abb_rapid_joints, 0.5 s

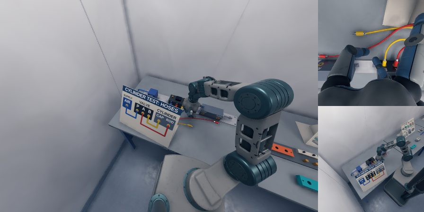R joints 47 -85 25 108 3 48 -3, 478 107 890, 3 -3 -100, 77 64 0, 18, tips 0 -19 157, 125 0 137, 0 18 157, -125 0 138. Torso joints 581. Base. Camera 11 185 1545, 57 18 -80, 30 -96 0
MoveAbsJ [46.5,-85.4,24.5,107.6,3.2,47.6,-3.5], vmax, fine, tool0;
g_MoveTo 18.2;
Set_thumb [0.0,-18.8,157.3];
Set_index [124.7,0.0,137.5];
Set_middle [0.0,18.4,157.3];
Set_ring [-124.6,0.0,137.6];
Set_torso [581.4];
Set_base [0.0,0.0,0.0];

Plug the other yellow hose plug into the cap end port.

MoveAbsJ [52.8,-88.5,19.2,118.8,0.5,42.0,29.6], vmax, fine, tool0;
g_MoveTo 19.1;
Set_thumb [0.0,-19.3,157.2];
Set_index [124.7,0.0,137.0];
Set_middle [0.0,19.3,157.2];
Set_ring [-125.1,0.0,137.1];
Set_base [-0.1,0.0,0.0];
